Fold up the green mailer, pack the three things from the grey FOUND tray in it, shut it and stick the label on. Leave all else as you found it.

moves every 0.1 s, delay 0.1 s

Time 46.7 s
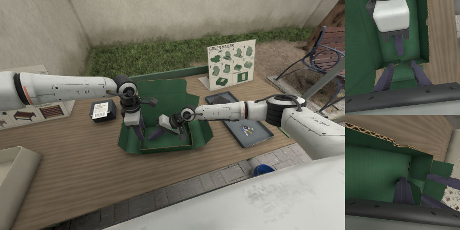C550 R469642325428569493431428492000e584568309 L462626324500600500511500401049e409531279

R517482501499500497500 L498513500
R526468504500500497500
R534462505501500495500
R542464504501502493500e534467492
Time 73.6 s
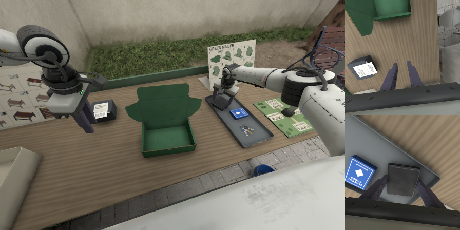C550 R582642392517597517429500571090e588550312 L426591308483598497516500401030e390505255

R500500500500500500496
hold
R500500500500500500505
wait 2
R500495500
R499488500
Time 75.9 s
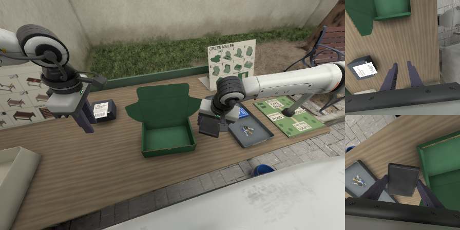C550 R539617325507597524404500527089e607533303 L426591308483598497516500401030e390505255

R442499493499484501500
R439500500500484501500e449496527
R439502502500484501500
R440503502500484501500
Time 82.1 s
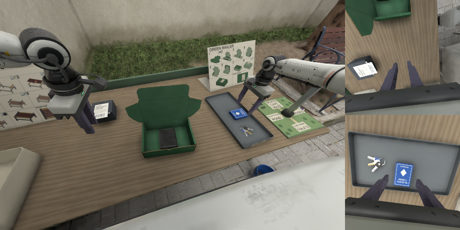C550 R605628368500600500471500596087e615542296 L426592308483598497516500401030e390505255

hold
hold
R500501501
hold
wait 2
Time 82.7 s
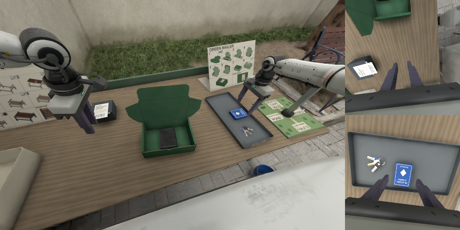C550 R605628368500600500470500596087e614542296 L426592308483598497516500401030e390505255

R499505500500500500497e500506500 Le500504498
R499513500500500500496
R499523500
R500530500500499500500
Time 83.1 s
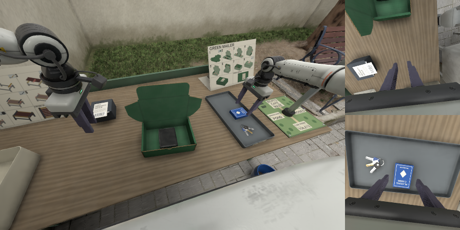C550 R604632368500600500471500596083e614543297 L426590308483598497516500401030e391505255

R499530499
R500523500
R500512500
R500504500
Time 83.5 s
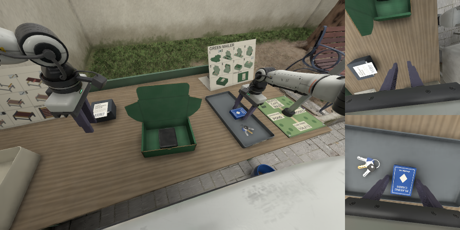C550 R604642368500600500470500595083e611547298 L426591308483598497516500401030e390505255

R500500500500500500497
R500500500500500500496
R500500500
hold
R500500500500500500496
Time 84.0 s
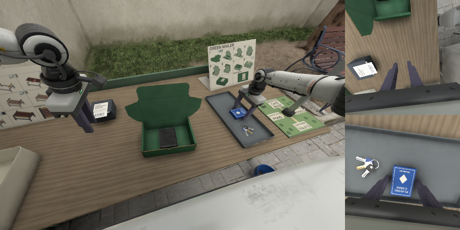C550 R604642368500600500470500595079e611547298 L426591308483598497516500401030e390505255

R500500500
R500500500500500500496
hold
R500500500500500500496
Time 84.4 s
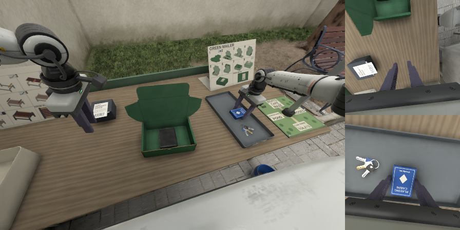C550 R604642368500600500470500595071e611547298 L426591308483598497516500401030e391505255

hold
R500500500500500500496
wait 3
R500500500500500500496
hold
hold
R500494500
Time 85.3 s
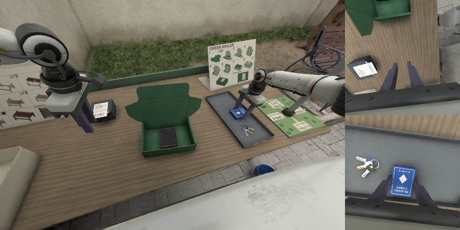C550 R604642368500600500470500595065e611547298 L426591308483598497516500401030e391505255

R500487500
R498477499
R493471495
R481472486500501500500
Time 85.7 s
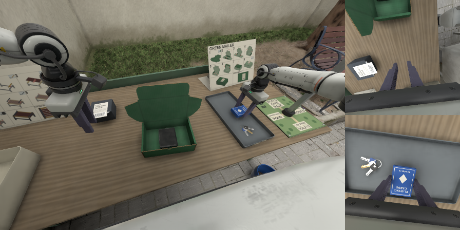C550 R602632366500600500470500595065e614544296 L426591308483598497516500401030e390505255

R467477476500502500500
R457483468499502500500
R452486464499502501500
R450488462499502501500
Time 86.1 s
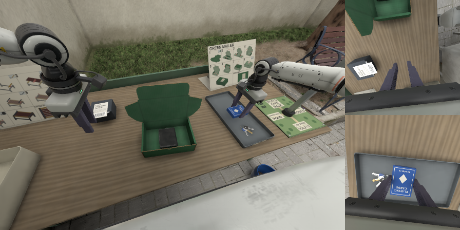C550 R586625354500600500473500596065e620540290 L426591308483598497516500401030e391505255

R449488462499502501500e503493498
R449489462499502500500
R449490462499502500500
R449490463499502501500
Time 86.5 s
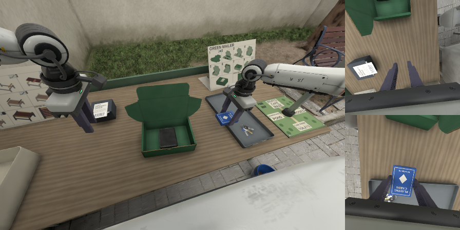C550 R564620338501600501476500597065e620538290 L426591308483598497516500401030e391505255

R448491464499502501500
R446493469499502501500
R444494476499502501500e470497530
R442496485499503500500e460497534
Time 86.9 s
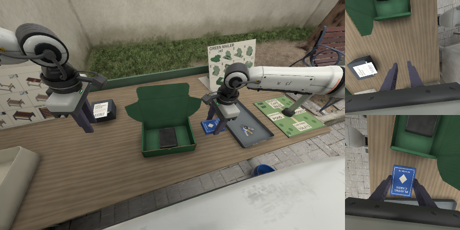C550 R541617324500600500479500598065e611538299 L426591308483598497516500401030e390505255

R439499491500503500500e452498535
R438501495500502501500e449501531
R439502497500502501500e446502527
R441503498500502501500
